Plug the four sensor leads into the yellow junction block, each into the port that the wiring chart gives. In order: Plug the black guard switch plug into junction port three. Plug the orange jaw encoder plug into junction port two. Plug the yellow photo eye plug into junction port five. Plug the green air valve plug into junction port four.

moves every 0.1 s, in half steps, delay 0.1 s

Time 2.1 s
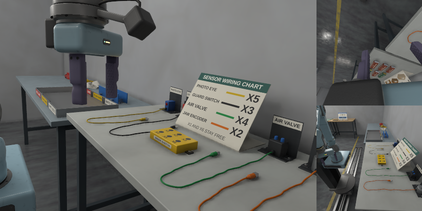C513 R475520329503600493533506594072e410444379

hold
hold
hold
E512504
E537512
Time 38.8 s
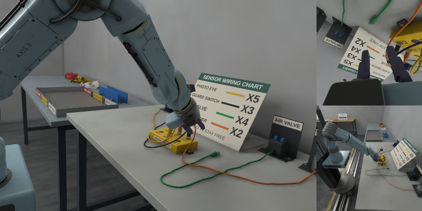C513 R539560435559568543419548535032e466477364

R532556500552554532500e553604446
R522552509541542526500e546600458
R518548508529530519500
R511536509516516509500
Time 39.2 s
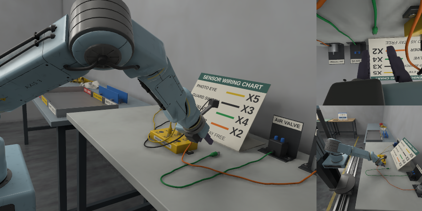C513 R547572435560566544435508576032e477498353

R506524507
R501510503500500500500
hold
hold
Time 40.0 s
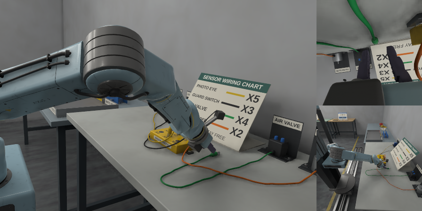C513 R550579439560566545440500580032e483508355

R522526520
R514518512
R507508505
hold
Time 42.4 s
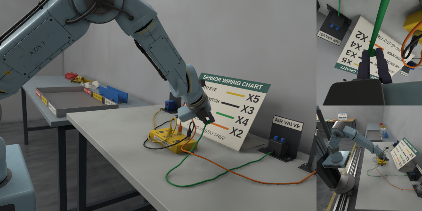C513 R547555448558568544420557518012e466474382

R432488550435428458500
R432496554437428459500
R430498553437428459500
R434502550437428459500
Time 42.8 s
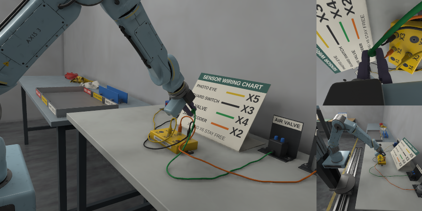C513 R532551459557570542452570448012e457466391

R432506554437426459500e463480554
R432514554438428461500e467486553
R434522549440430462500
R443536543447436467500
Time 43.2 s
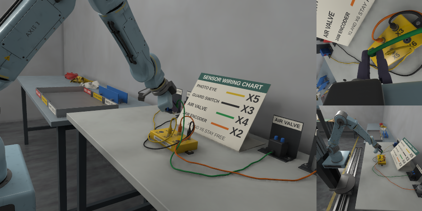C513 R517553470557572540511541410012e449462403

R456550534455446473500
R474558522469462481500
R486554512481478488500
R497542503492490494500
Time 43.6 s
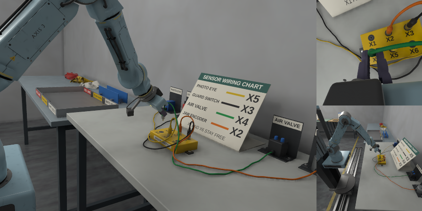C513 R508563477556573538553504415012e450464412

R500526500
R501512498e516510494
hold
hold
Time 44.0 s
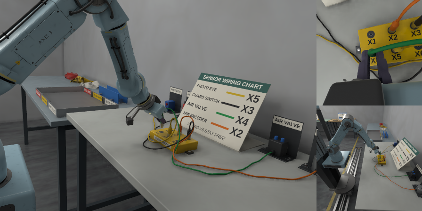C513 R507569478556573538557500418012e455468413

R500500500
hold
R500506500499500502500
R500514500
R502516501
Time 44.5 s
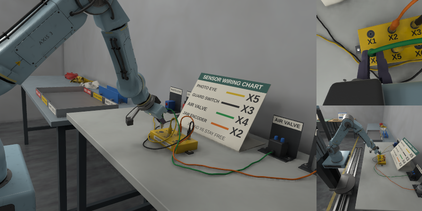C513 R507569477556573538556500417012e455469413

R500512500
R500512500
R500514500
R500516500
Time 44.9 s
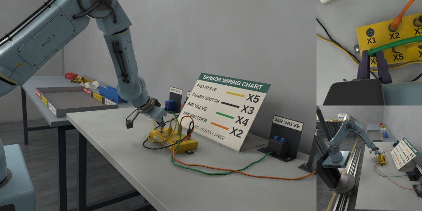C513 R507573477556574538556500417012e457471413

R500520500
R500524500
R502528501
R500522500
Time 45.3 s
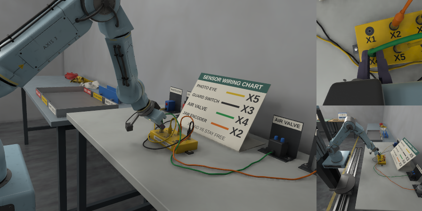C513 R507575477556573538556500417012e459473413

hold
hold
R500516500
R500510500
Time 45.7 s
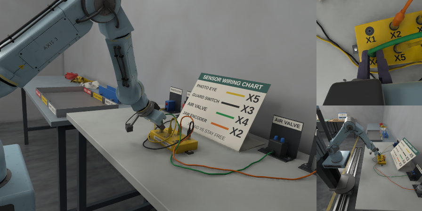C513 R507575477557573538557499418012e460473413

R500504500
R500500500
R500498500
hold
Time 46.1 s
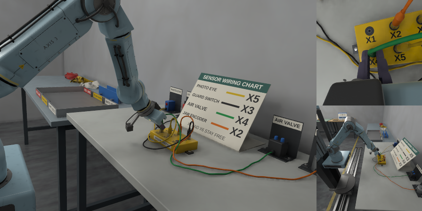C513 R507575477556574538556500417012e459472413

hold
R500498500500500500510
hold
hold
hold
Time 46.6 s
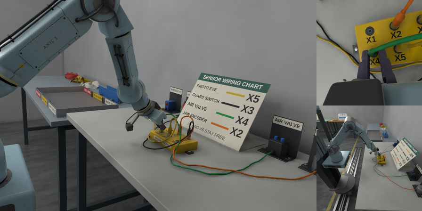C513 R507575478556574538556500417022e459472413

hold
hold
R491490496
R479474489
R463454480
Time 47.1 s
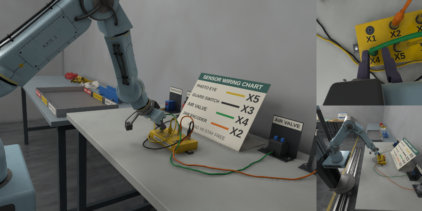C513 R506573477556574538556500417023e458471413

R453440472e441444471
R445432464e428438464
R441434458500500500540e418438464
R436442456500500500540e413444464
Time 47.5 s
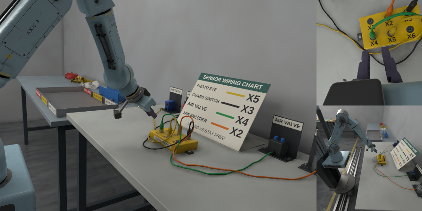C513 R495560470556574538556500417023e446460407

R430450454499500502540e414452462
R433464453499500502540
R440476458500500500528
R457486469
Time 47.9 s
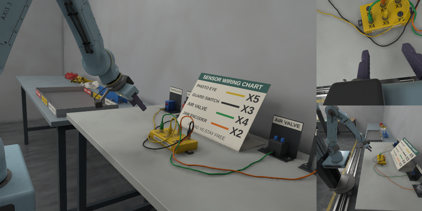C513 R481551460556574538556500417065e427449400

R471492481
R487498490
hold
hold
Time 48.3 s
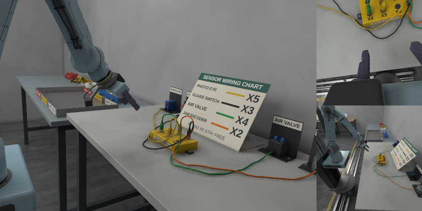C513 R475549457556574538556500417072e419446397

hold
hold
hold
hold
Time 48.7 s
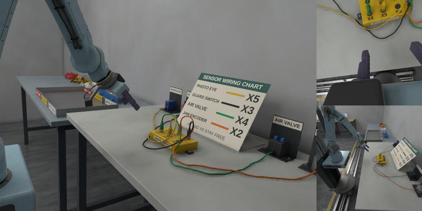C513 R475549457556574538556500417072e419446396

hold
hold
hold
hold
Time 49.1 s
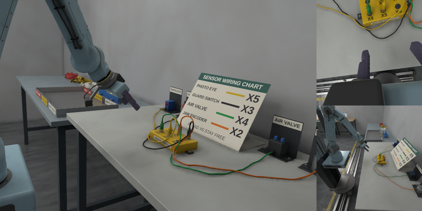C513 R475549457556574538556500417072e419446397

done
